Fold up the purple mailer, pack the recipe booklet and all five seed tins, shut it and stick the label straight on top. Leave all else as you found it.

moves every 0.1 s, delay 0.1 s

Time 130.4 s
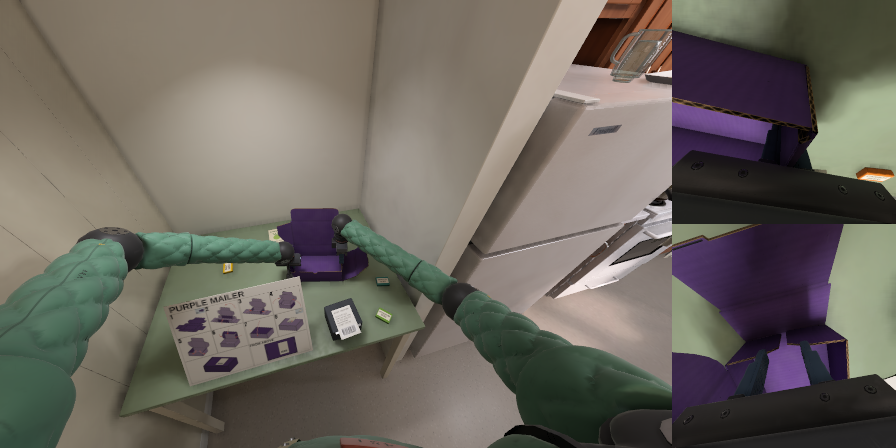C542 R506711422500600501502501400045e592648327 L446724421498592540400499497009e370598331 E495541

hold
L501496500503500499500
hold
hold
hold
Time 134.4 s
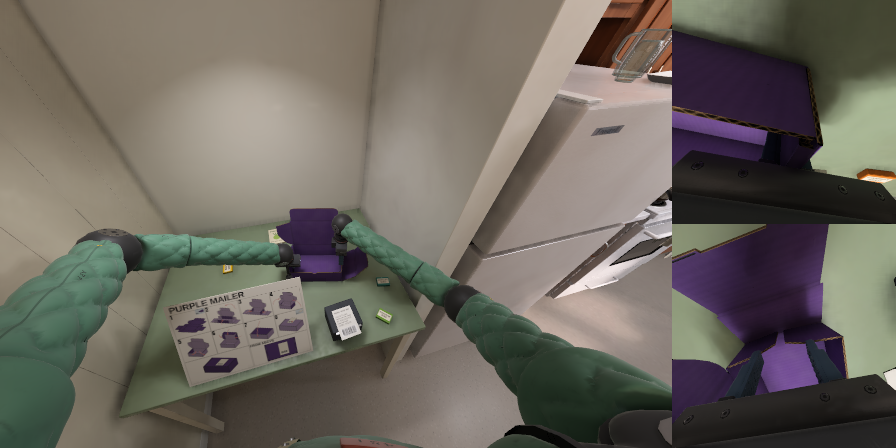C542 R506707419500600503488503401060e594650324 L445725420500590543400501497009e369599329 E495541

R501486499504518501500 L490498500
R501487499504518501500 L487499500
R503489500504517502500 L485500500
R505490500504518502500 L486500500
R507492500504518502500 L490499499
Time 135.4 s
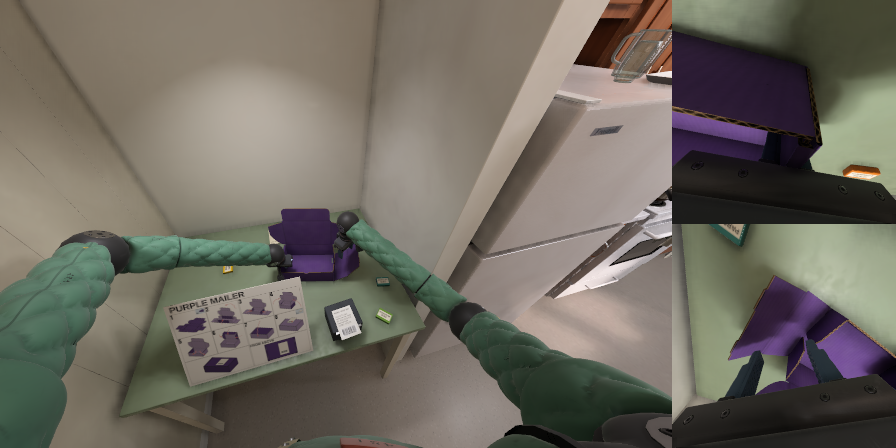C542 R512698420499598519428513431060e596658314 L436726421499591542400501497009e364598327 E495541

R514499500504517504500
R514498501504518504500
R513499501504517504500
R513498501504517505500
R514498501504517505500
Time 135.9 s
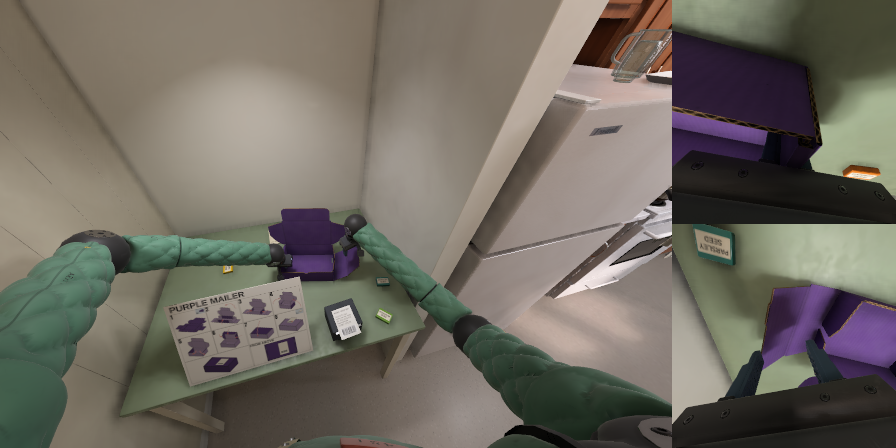C542 R519698421499596526410511459060e598663307 L436726421499591542400501497009e364598327 E495541

R514498501505517505500
R515499500505517506500
R518499500504517506500
R525500501503514507500
R532504501503511508500
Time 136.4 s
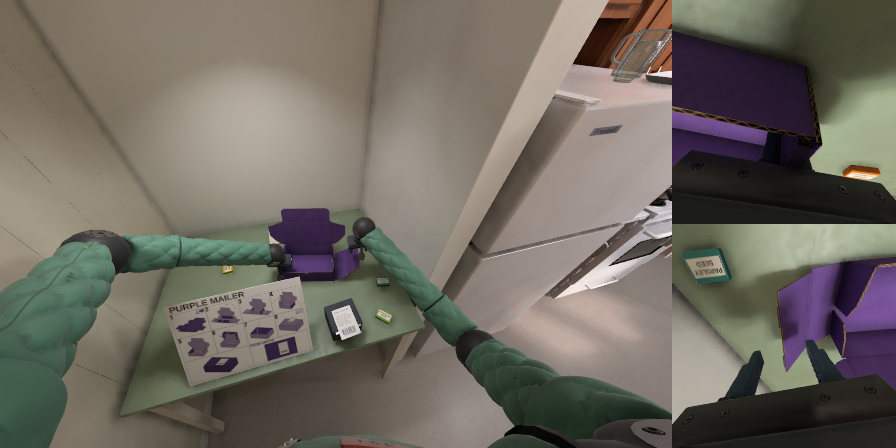C542 R528698422498594534401502489060e599668299 L436726421499591542400501497009e364598328 E495541

R533517501501506510500
R525528500500502511500e510504486
R503537499500500511500e497506490
R482537499501500510500
R468519498500500507500
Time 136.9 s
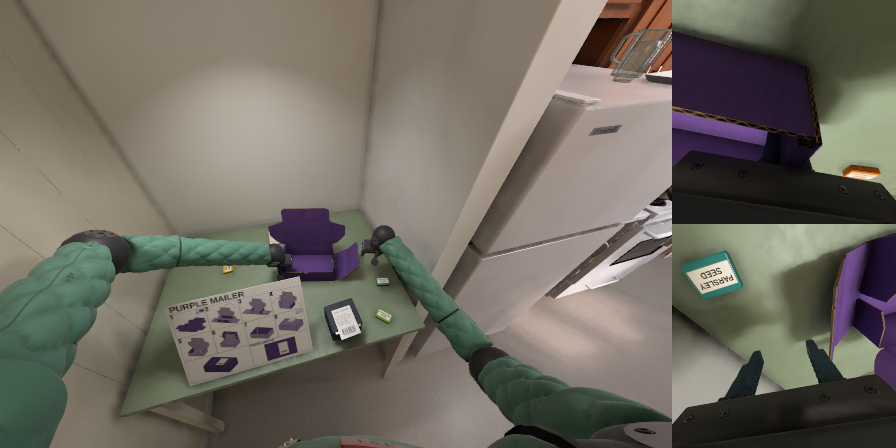C542 R537711423483592535402483497060e601671290 L435726422499590543400501497009e364598328 E495541

R464495498
R464482498
R465482498
R470482499
R474483498
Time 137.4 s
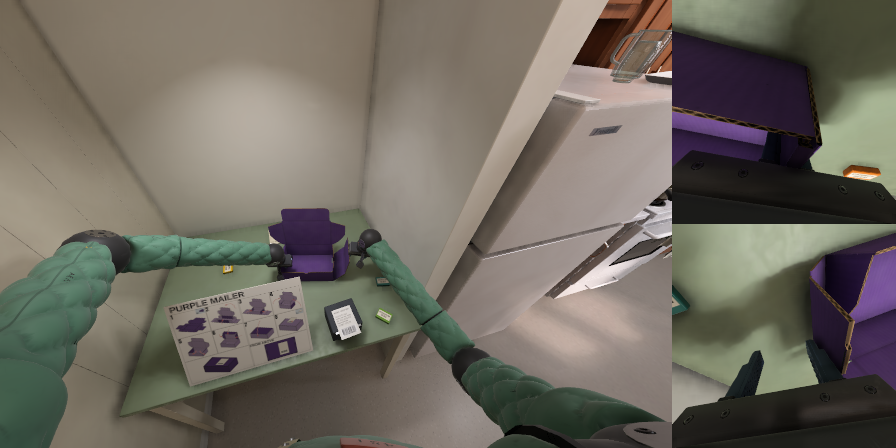C542 R519708423479591535402479497060e591673294 L435726422499591542400501497009e365598328 E495541

R475482498
R471480499
R469484499501500501500
R466490498501500502500
R469502498500500503500
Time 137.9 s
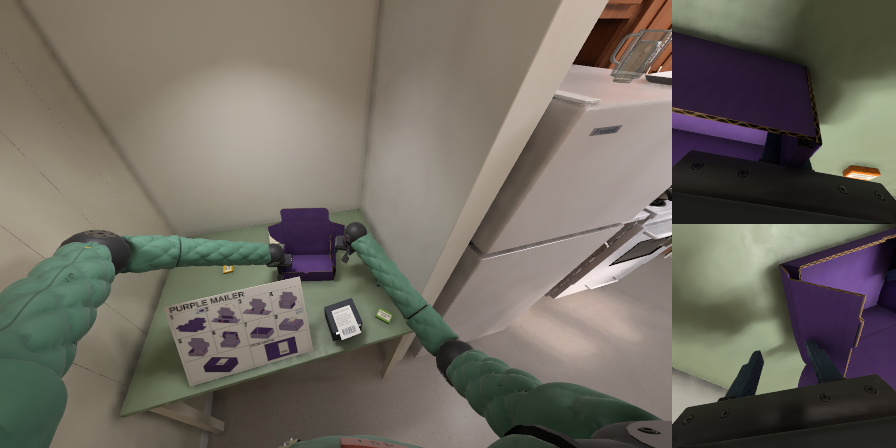C542 R503700422479591536402478497060e581673297 L436726421500591542400501497009e364598327 E495541

R476511499
R483517498
R488520498500500499500
R491523498500500496500
R494524499500500494500
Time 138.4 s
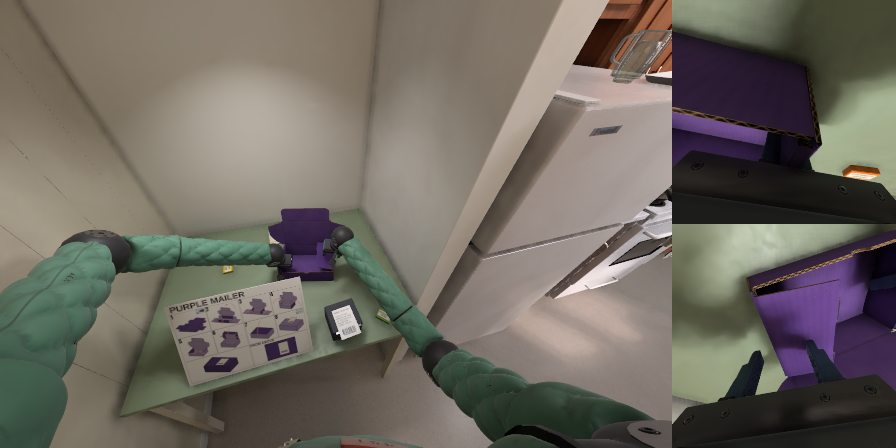C542 R492709422480591536402479498060e574674297 L435726422499591542400500497009e365598328 E495541

R497522499500500491500
R499518499500500489500
R504516499501500488500
R509515499501500489500
R511513499500500493500
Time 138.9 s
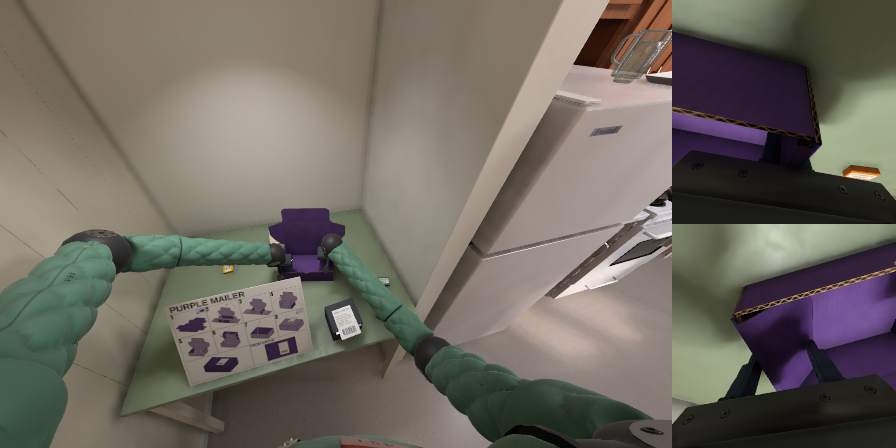C542 R492719422495593536400496498060e570673300 L436726421499591542400500497009e365598328 E495541

R510510500
R508508499e501497506
R507506499
hold
hold
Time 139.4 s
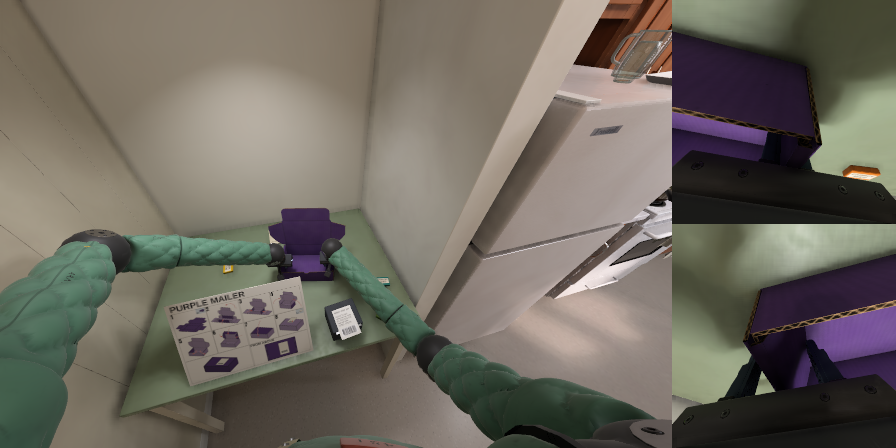C542 R496724422499593536400500498060e572673300 L436726421499591542400500497009e365598328 E495541

hold
R502499500501500500460
R502499501503500500460
R502498501503500500460
R505499501503500499466
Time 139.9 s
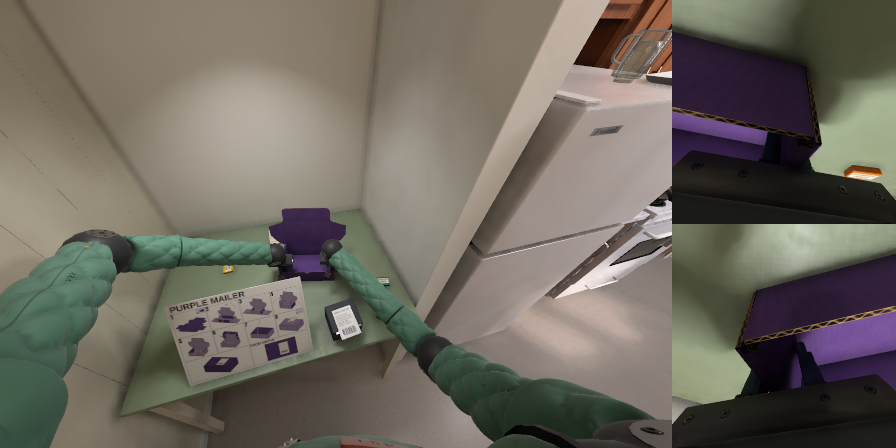C542 R495724422498592538400499497024e573673299 L437726421499591542400501497009e365598328 E495541

R505499501504500499500
R503500500503500499500
R501500500502500500500 L501500498
hold
hold
R503502500502500497508
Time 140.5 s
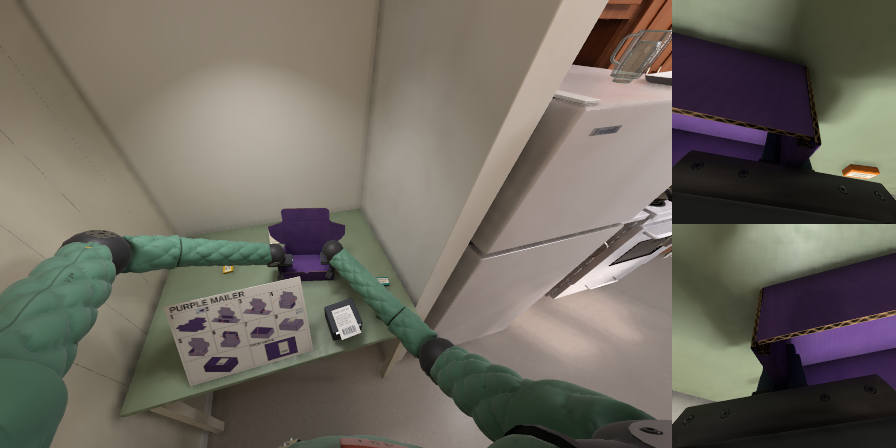C542 R496723423499591541400500497009e574673299 L436726422499590543400500497009e365598328 E495541

R504503500502500494500
R504505500501501493500
R504506500501501493508
R504507499501501495508
R504508499501501496508
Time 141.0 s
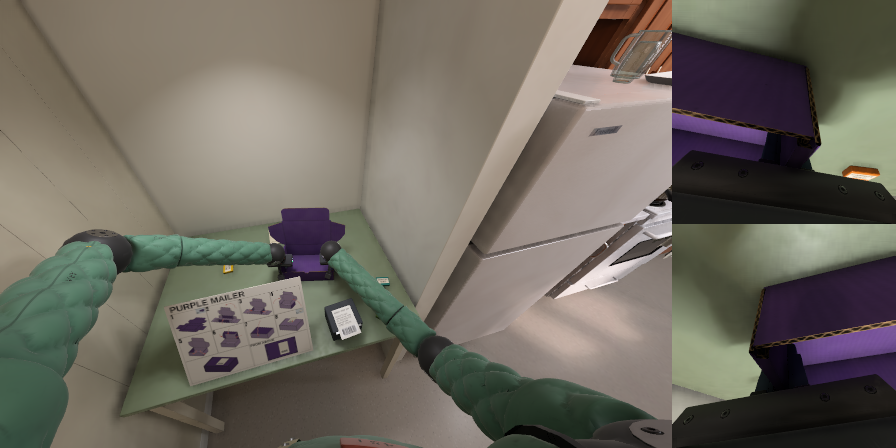C542 R496724423503591542400505496012e573673300 L436726422499591541400500497009e366598328 E495541

R504509499501501497508
R504509499500501497508
R504509499500501497508
R503509499
R505511499500501494500
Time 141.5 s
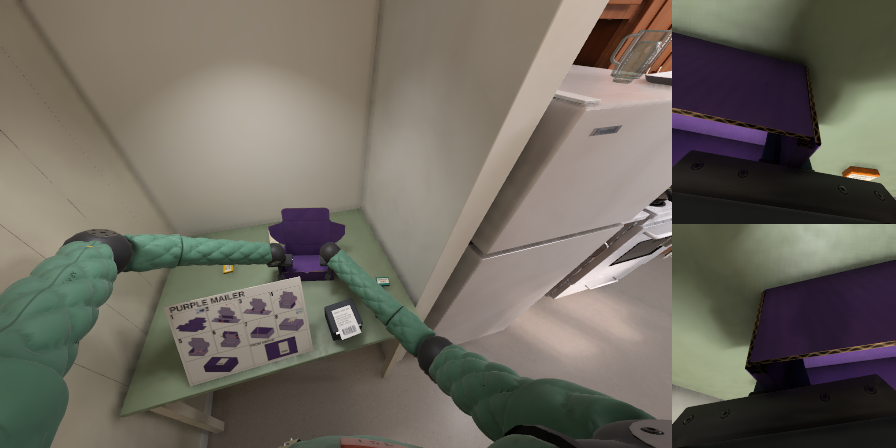C542 R497726423504591542400506496013e573673300 L436726422499591541400500496009e366598329 E495541

R506512499501501491500
R508513499501501489508
R509513499501502488508
R509513499502502490508
R508513499502502492508
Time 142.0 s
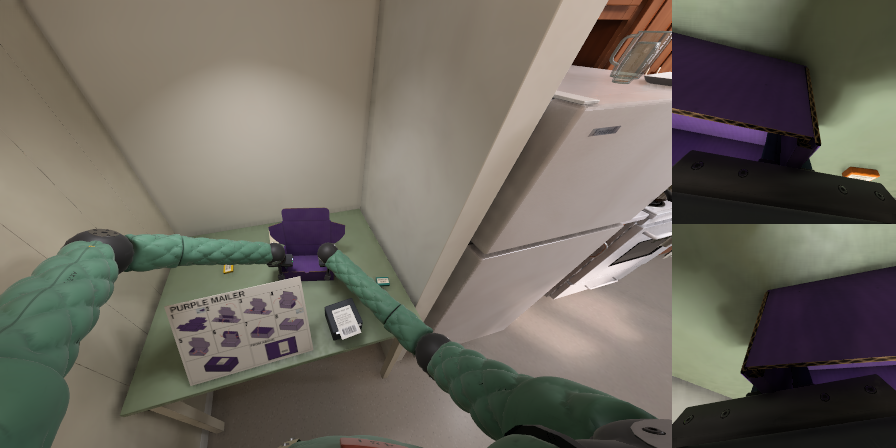C542 R497726424512590542401515495019e571672302 L436726422499591541400500496009e366598329 E495541

R507513499501502494508
R507513499501502495508
hold
R507512499502502495508
R506511500502502497540 L501499499503501500540
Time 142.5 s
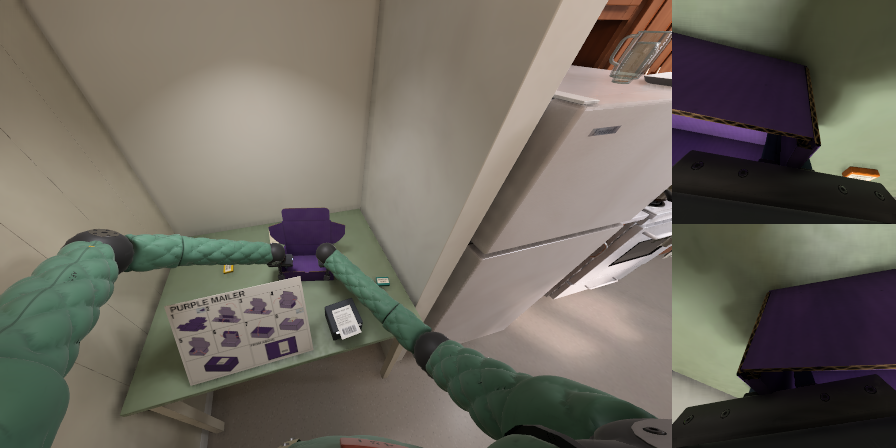C542 R498727424514590542402517495021e571672303 L436726422499591541400500496009e366598329 E495541

R502504501502501503540 L501499499503501500540
R495498502502499510530 L501499500503501499540
R492494502501499513500 L501501500502501500533
R494487501501500512500 L500497499
R497469496497500507500e503495507 L499479496498500500500
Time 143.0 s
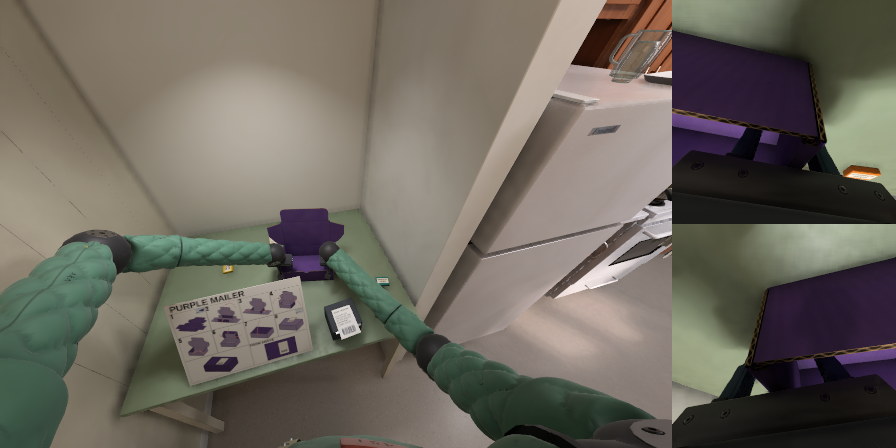C542 R496725424502591541400504496070e572673300 L436725422499591542400500497070e365598328 E495541

R501454490492500502500 L499460493494499499500
R506445485489498500500 L500448491491500500500e492467505
R511451478489495499500 L500451486489501500500e495466507
R519466468491490498500 L497461479487504501500e494473503
R527484459494485498500 L493475471485508502500e493482499
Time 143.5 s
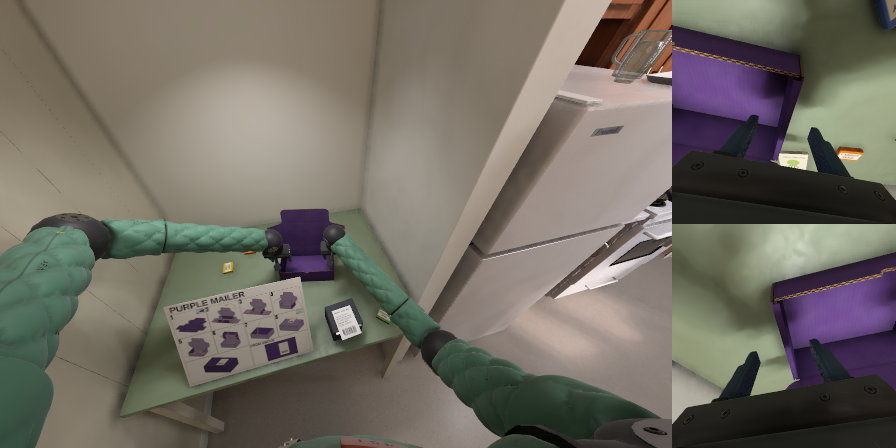C542 R499702416498596527400500491070e580670302 L435705417500596529400500498070e358581327 E495541

R532493454496482498500 L491487466485510502500e494488498
R533496453497482498500 L489494464486511501500
R533501455497482499500 L488500464487512501500
R536505455497481499500 L486504464488514501500
R538509459497482499500 L485508466491515501500e495503495
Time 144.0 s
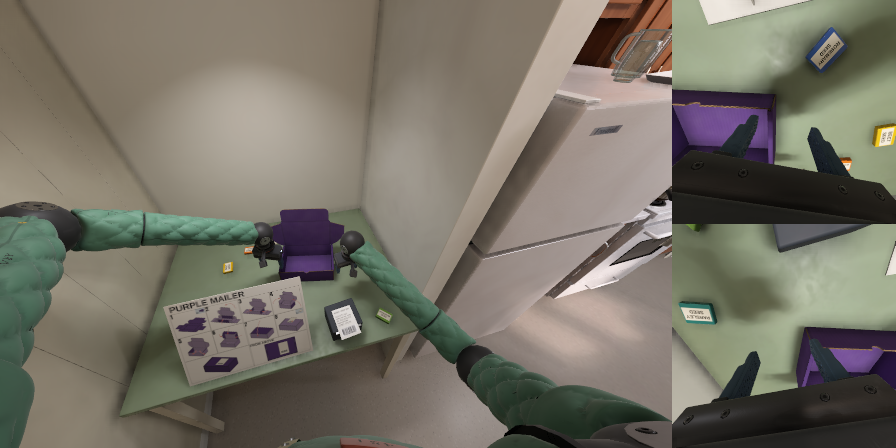C542 R515700393493598520409502460070e605671288 L429702399500600505402500518070e351576323 E495541

R540513461497482499500 L482512468494516501500e495502495
R540515463498481499500 L481514472496517501500e495505494
R540514463498481500500 L482516474497517502500
R541514463498482500500 L481518475498517502500
R540514464499483500500 L482517478499515501500
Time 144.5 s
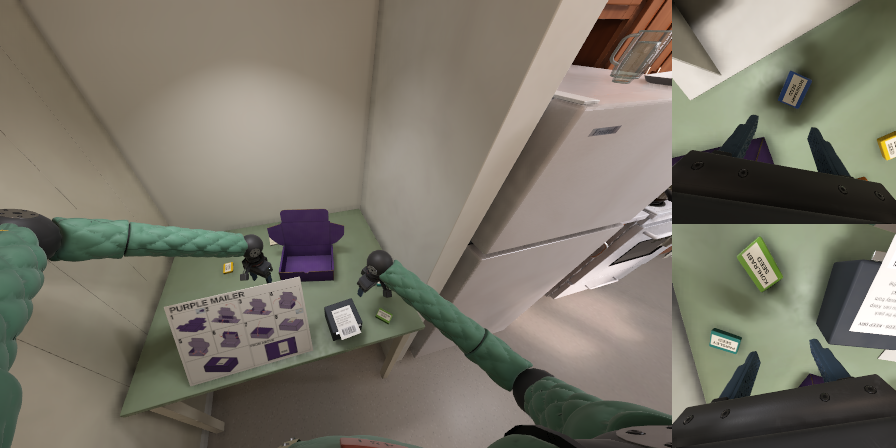C542 R536707373489598514428502431070e632663273 L419710384498600496412500547070e345577318 E495541

R540514464499482501500 L489510485499510501500
R537513466499483501500
R524508478499489500500 L500499499
R509503491
hold
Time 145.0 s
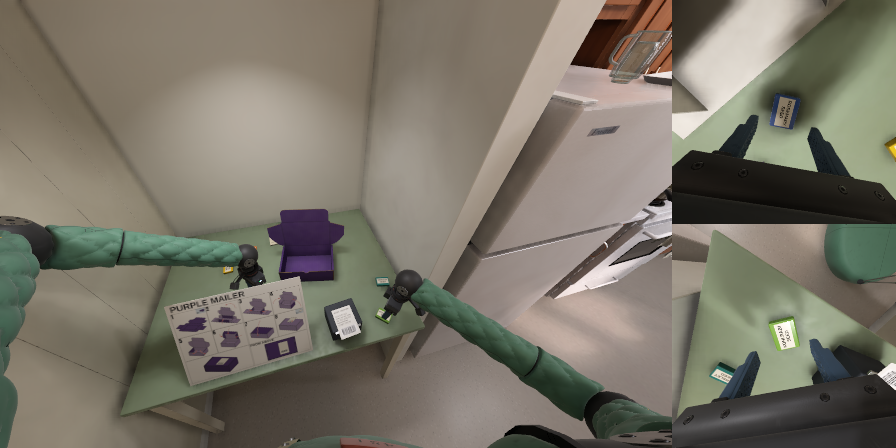C542 R552714359485598509448500414070e649654264 L414714380496600495418500558070e343578317 E495541

hold
hold
hold
hold
hold
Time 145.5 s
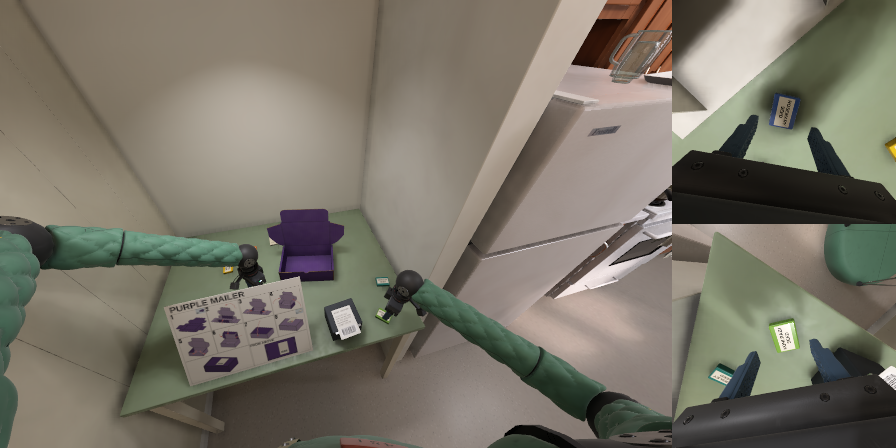C542 R552714358486599509448500414070e649653263 L415714379496600495418500557070e344578317 E495541

hold
hold
R499499500 L499499499
hold
L500499499
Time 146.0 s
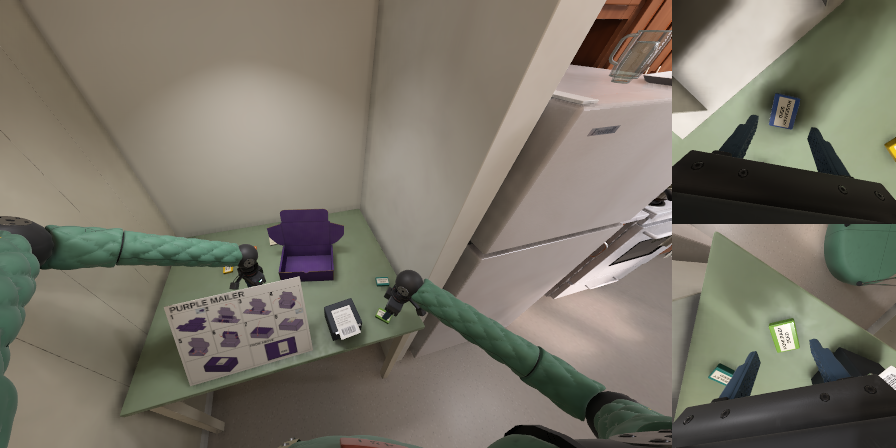C542 R552714359486599509448500414070e649654264 L414714379496600495418500557070e343578317 E495541

hold
hold
R498513500 L499514498
R495526501 L499528498500499500500e513520508
R495528502500500501500 L499530498e514521508
R496522502 L500521499e512516507
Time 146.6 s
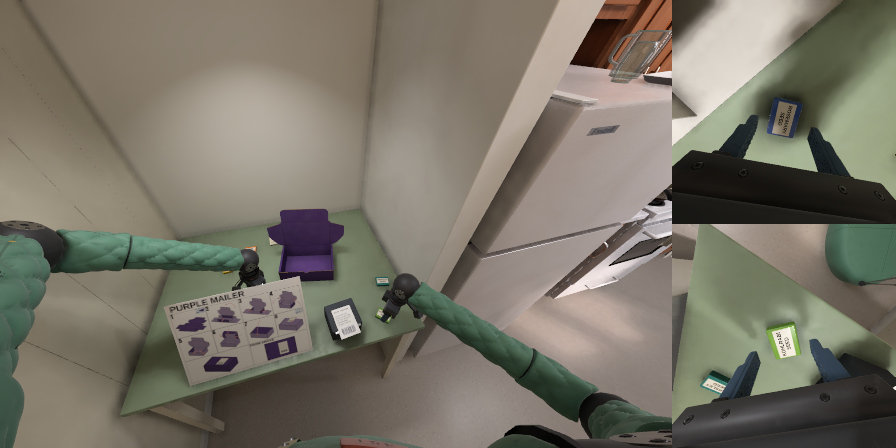C542 R550722360485598509448500415070e646657263 L414723379496600495418500557070e346584318 E495541

R497516500 L499515499e509511505
R498512499 L500510498
R499506499 L500505498
R500502499
hold
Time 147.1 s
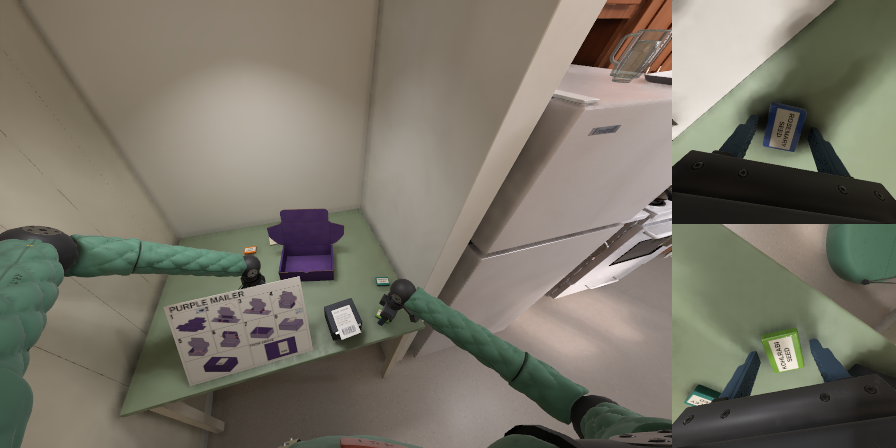C542 R549728360485598509448500414070e643658263 L414729379496600495418500557070e348587319 E495541

hold
R500499500500500500460 L500498499500500500460
R500498499500500500460 L500498499500500500460
R500498499501500500460 L500498499500500500460
R500499499501500500460 L500499499500500500460
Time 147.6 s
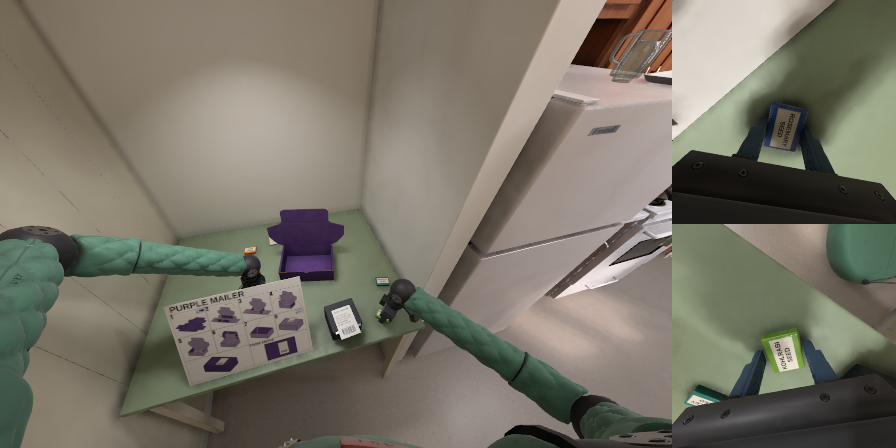C542 R550728360485598509448500414044e644658263 L414728379496600495418500557044e348587319 E495541

R500499499500500500490 L500499499500500500490
R500499499500500500490 L500499499500500500490
R500499499500500500490 L500499499500500500490
hold
R500497499 L500497499
R500489499 L500489499
R500477500 L500478499
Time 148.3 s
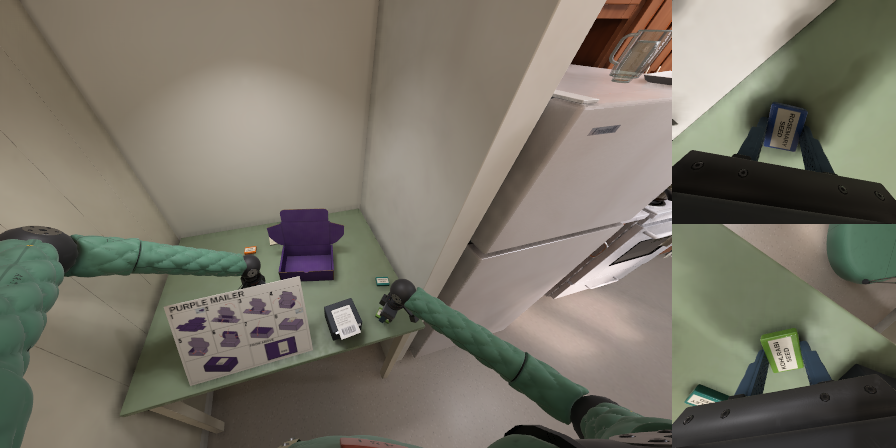C542 R549728360485598509448500414044e644658263 L414728379496600495418500557044e347586319 E495541

R500463499 L500463499
R500456499 L500456498e491478497
R501469499 L500469499e496484500
R500489499 L500489499
L500499499
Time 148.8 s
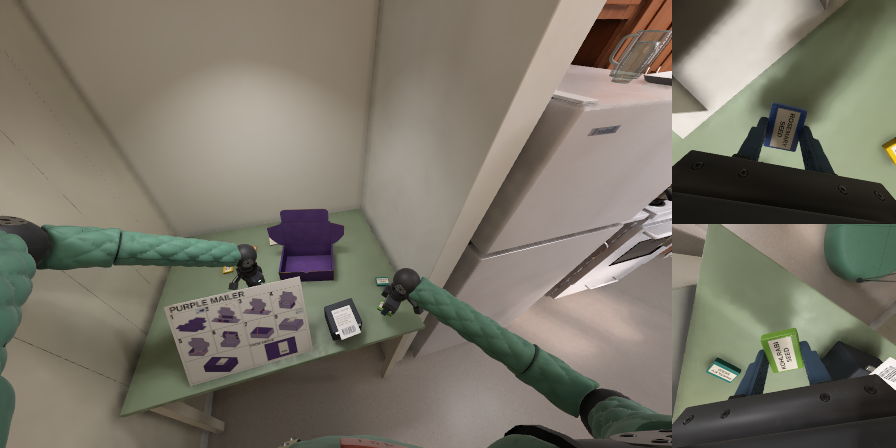C542 R550712360485598509448500414044e647655266 L414712379497600495418500557044e343577317 E495541

hold
hold
hold
R500498498
hold
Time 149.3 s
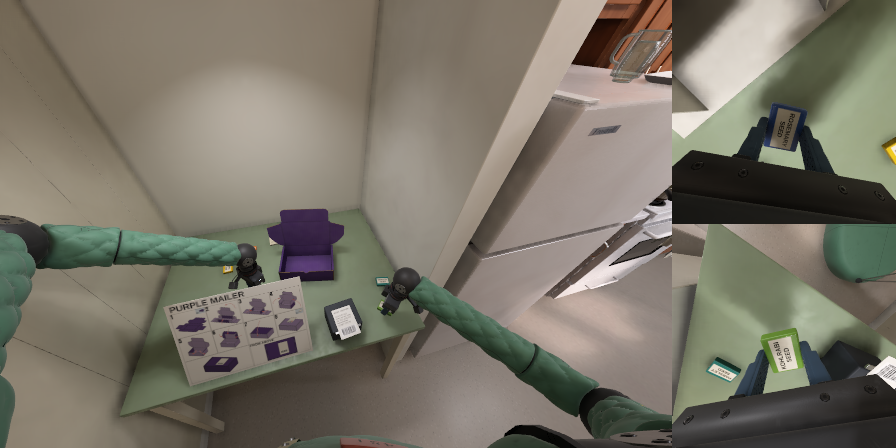C542 R549712360485598509448500414044e647654265 L414713379496600495418500557044e343577316 E495541

hold
hold
R493496509500506499500 L509491510501493500500
R486493519500512499500 L518483520501485499500
R482492523500515499500 L523480524501481499500
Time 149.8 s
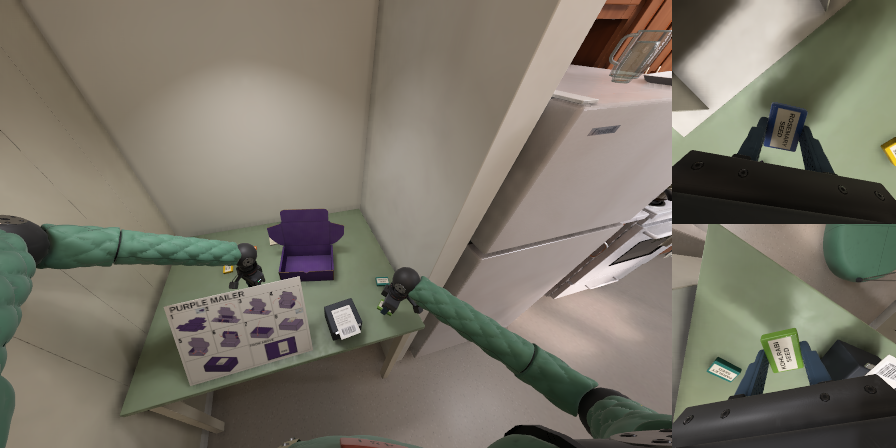C542 R546711364486599510441500419044e643657268 L418709383497600495412500547044e344577318 E495541

R483492523501515500500 L524481524501481499500e518501517
R483492523501514500500 L528482525501482499500e522501520
R483492522501514500500 L534483527501483499500e528503524
R482492522501515500500 L541488527500486500500e535506528
R483492522502515500500 L545492528500488500500e541511530
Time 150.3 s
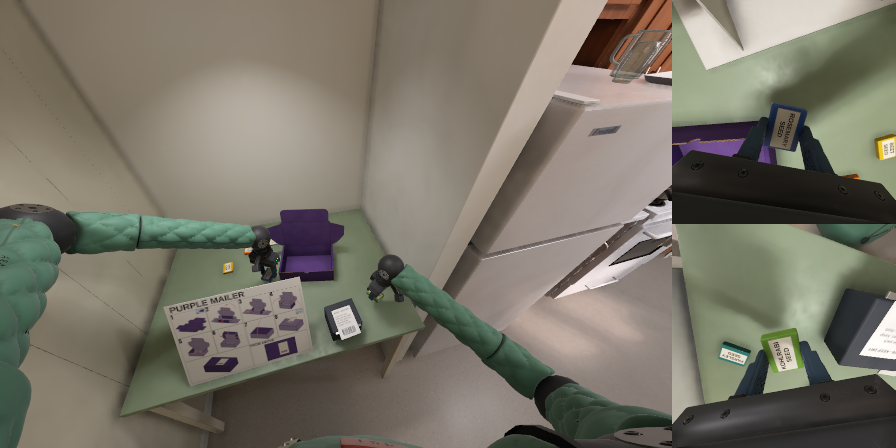C542 R538708375489598514423501436044e628665275 L432702396500600496402501519044e356577328 E495541

R483491523502514500500 L546495527499490500500e544513529
R483492523501514500500 L546496527499491500500e546512528
R483492522501514500500 L546497526500491501500e548513527
R484492521502514500500 L543501524500492501500e547515523
R483491522502514501500 L535516517500493500500e544523517
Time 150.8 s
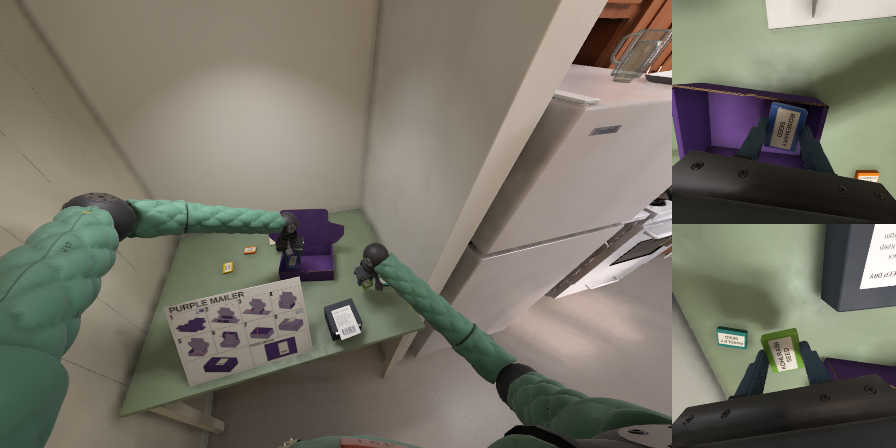C542 R528704387494598518409502459044e612670283 L456700411500600494400500501044e378581341 E495541

R482491523502515501500 L524532509500495500500e540531511
R482492522502514501500 L510540502e530534504
R481492522503514501500 L503539499e524533501
R482492522503514501500 L499532497e518528499
R483492520502513501500 L499523498e516522499
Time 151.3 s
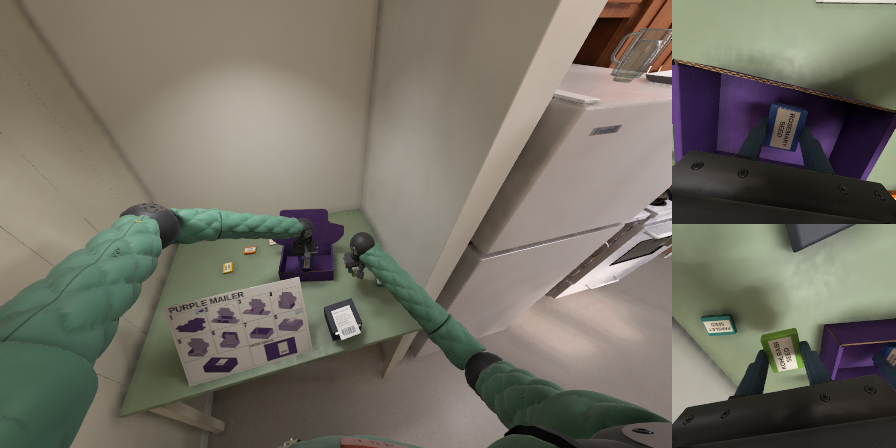C542 R519701400497597523401501485044e596673290 L465718415500600493400500495044e390594343 E495541

R489493513501509500500 L499517498
L500512498
R501499499 L500507499
L501505499
hold
